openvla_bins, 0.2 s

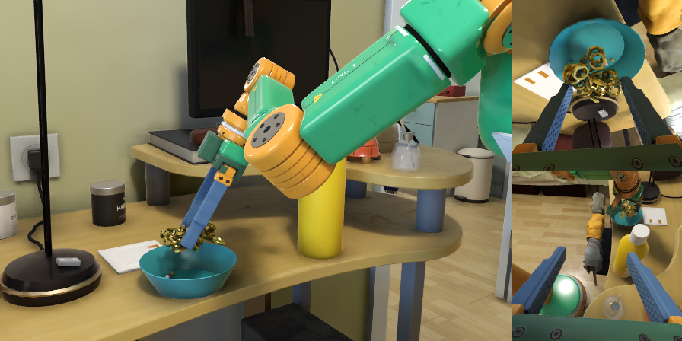R 236 -155 773, -60 72 -36, -59 -8 81, 80. L -91 82 710, -48 87 12, 14 21 -97, 64. Camera 313, 1 -98 -22

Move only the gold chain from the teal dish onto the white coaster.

128 128 128 128 128 128 255 128 127 128 128 128 128 173
